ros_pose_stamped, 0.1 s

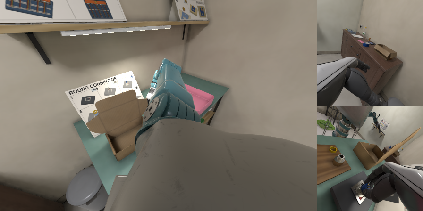R 184 -679 65, 3 4 -100, 49 87 5, 12, tips 16 32 124, 24 60 125, 7 58 125. L 415 194 145, 38 -77 -52, -86 -50 11, 96, tips 15 12 123, 21 -106 124, 4 -106 125. Base. Head -86 39. Camera 86 -85 564, 6 -77 -63, -100 -8 0
right_pose: {position: {x: 0.1841, y: -0.6790, z: 0.0648}, orientation: {x: 0.256, y: 0.966, z: 0.025, w: 0.010}}
right_gripper: {position: 0.0116}
right_thumb: {thumb_x: 0.0156, thumb_y: 0.0324, thumb_z: 0.1236}
right_index: {index_x: 0.0240, index_y: 0.0598, index_z: 0.1255}
right_middle: {middle_x: 0.0066, middle_y: 0.0582, middle_z: 0.1251}
left_pose: {position: {x: 0.4153, y: 0.1938, z: 0.1455}, orientation: {x: 0.769, y: -0.413, z: 0.397, w: 0.285}}
left_gripper: {position: 0.0960}
left_thumb: {thumb_x: 0.0151, thumb_y: 0.0119, thumb_z: 0.1231}
left_index: {index_x: 0.0212, index_y: -0.1056, index_z: 0.1243}
left_middle: {middle_x: 0.0041, middle_y: -0.1061, middle_z: 0.1253}
base: {forward: 0.0000, left: 0.0000, turn_left: 0.000}
head: {pan: -1.493, tilt: 0.687}

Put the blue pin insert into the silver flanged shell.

right_pose: {position: {x: 0.1842, y: -0.6790, z: 0.0599}, orientation: {x: 0.256, y: 0.966, z: 0.025, w: 0.010}}
right_gripper: {position: 0.0000}
right_thumb: {thumb_x: 0.0179, thumb_y: 0.0466, thumb_z: 0.1191}
right_index: {index_x: 0.0222, index_y: 0.0489, index_z: 0.1216}
right_middle: {middle_x: 0.0065, middle_y: 0.0544, middle_z: 0.1235}
left_pose: {position: {x: 0.4153, y: 0.1938, z: 0.1454}, orientation: {x: 0.769, y: -0.413, z: 0.397, w: 0.285}}
base: {forward: -0.0001, left: 0.0000, turn_left: 0.000}
